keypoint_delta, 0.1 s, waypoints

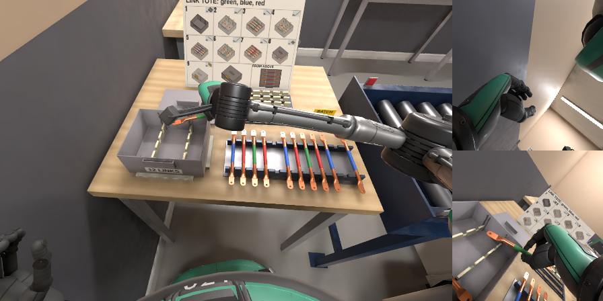R -42 359 386, -8 95 29, -24 -30 92, 0, tips 15 37 124, 16 57 125, 7 44 66, -10 41 58, -21 38 54. L -269 288 47, 33 -61 72, 89 46 -2, 21, tips 15 -29 124, 21 -64 126, 4 -65 125, -12 -65 122, -28 -67 110. Base. Head -10 49. Camera 481, 1 81 59, 100 -1 0

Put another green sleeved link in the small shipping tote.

R400501517514498505526498507t501508498i501492498m500500501r500500500l501500500 L500500499505502500497498500t500500500l500500500 B500500500 E501498
